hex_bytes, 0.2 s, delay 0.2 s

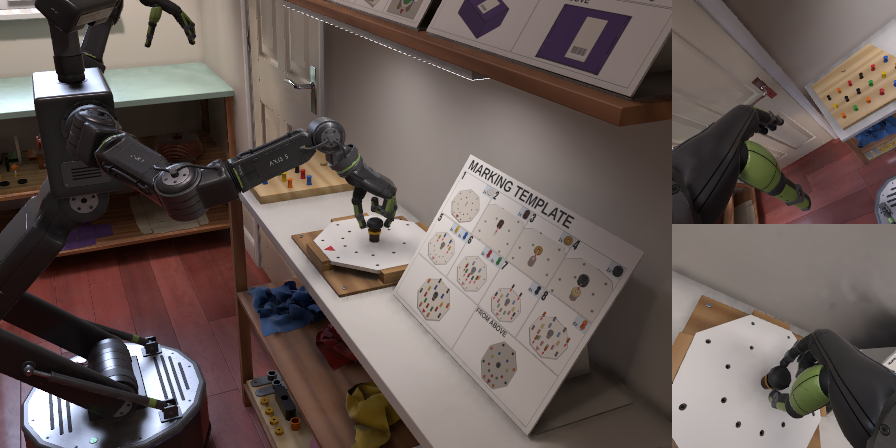R 81 609 1310, -1 100 -1, 100 1 6, 22, tips 14 22 124, 16 72 125, 6 45 66, -10 42 58, -22 41 53. L -446 342 1885, 0 100 0, -92 0 -38, 96, tips 15 12 123, 21 -106 124, 4 -106 125, -13 -107 122, -28 -104 102. Base. Camera 685, 0 42 91, 100 0 0

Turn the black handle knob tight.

800800800800800800EE780E84A8037F27BD7FB8007FF8108017FF80F800800800800800800800800800000800800800800800800800800800800800800800800800800800800
